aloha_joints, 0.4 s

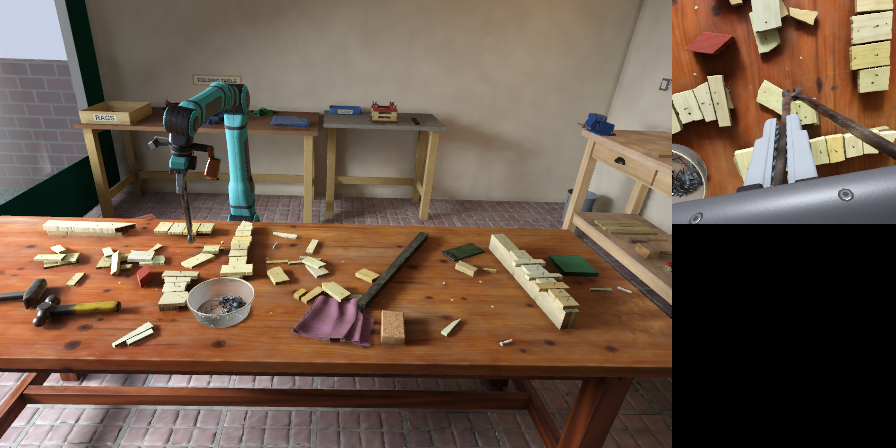R joints 4 -3 95 -9 92 -101, 612 -78 1040, -8 -16 -98, -99 -11 10, 7. Base. Camera 1882 379 1543, -90 3 -44, 2 100 4
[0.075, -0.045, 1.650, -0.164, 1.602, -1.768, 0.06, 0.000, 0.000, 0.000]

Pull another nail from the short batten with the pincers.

[0.046, 0.144, 1.395, -0.163, 1.673, -1.758, 0.00, 0.000, 0.000, 0.000]
